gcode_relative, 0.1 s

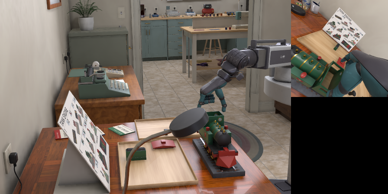R 589 284 182, 0 0 -100, 99 -13 0, 61, tips 15 -8 122, 15 101 119, 7 35 83, -8 30 74, -18 31 66. Base. Camera 1175 1698 659, -21 -94 -26, -97 23 -3

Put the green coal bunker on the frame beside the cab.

G91 G1 X15.6 Y-0.5 Z4.8 A0.0 B0.0 C0.0 S62.0
